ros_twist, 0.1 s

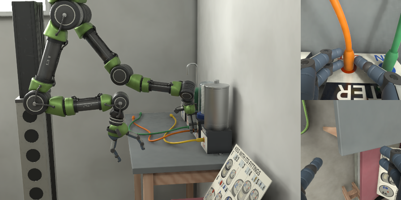R 318 -218 928, 44 6 -90, 89 6 44, 98, tips 0 -59 146, 12 57 147, -12 57 147. L 658 134 920, 16 -1 -99, 6 100 0, 18, tips 0 14 144, 12 -21 147, -12 -19 147. Base. Camera 279 -1913 1519, 8 98 -21, 100 -8 -2

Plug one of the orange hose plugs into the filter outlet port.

right_twist: {linear: {x: 0.070, y: 0.075, z: 0.024}, angular: {x: 0.02, y: -0.12, z: 0.72}}
right_gripper: {position: 0.078}
right_thumb: {thumb_x: 0.000, thumb_y: 0.044, thumb_z: -0.002}
right_index: {index_x: 0.000, index_y: -0.045, index_z: -0.003}
right_middle: {middle_x: 0.000, middle_y: -0.045, middle_z: -0.003}
left_twist: {linear: {x: -0.019, y: 0.004, z: 0.047}, angular: {x: 0.00, y: 0.00, z: 0.00}}
left_gripper: {position: 0.044}
left_thumb: {thumb_x: 0.000, thumb_y: 0.097, thumb_z: 0.008}
left_index: {index_x: 0.000, index_y: -0.077, index_z: 0.008}
left_middle: {middle_x: 0.000, middle_y: -0.097, middle_z: 0.008}
cmd_vel: {linear: {x: 0.000, y: 0.000}, angular: {z: 0.00}}
